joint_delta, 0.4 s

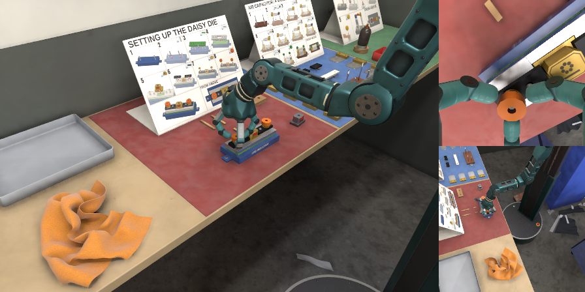R joints 24 7 85 13 -54 160, 463 -146 50, 0 0 -100, -99 13 0, 34, tips 0 -25 136, 22 13 136, -22 13 136. Torso joints 828. Base. Camera 278 685 656, 22 -77 -59, -96 -29 3

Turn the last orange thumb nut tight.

R497487608486408527519t500490505i510506507m490506507 B500500500
